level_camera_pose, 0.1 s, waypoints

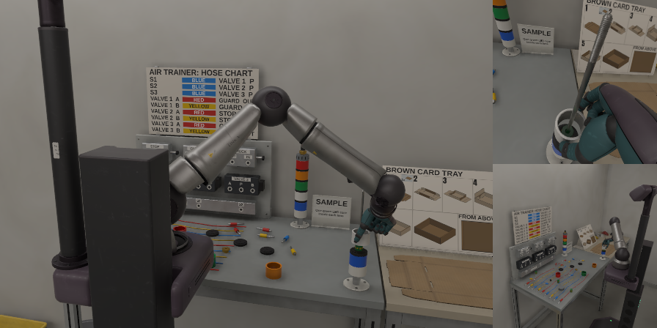R 337 479 1128, -34 90 26, 62 0 78, 30, tips 15 16 124, 15 76 126, 7 44 69, -10 41 61, -22 40 56. Base. Camera 641, 0 24 97, 100 -1 0
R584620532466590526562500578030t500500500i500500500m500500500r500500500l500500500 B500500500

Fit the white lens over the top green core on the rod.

R584624532467591526562500578014t500505499i500495500r500500499l501500499
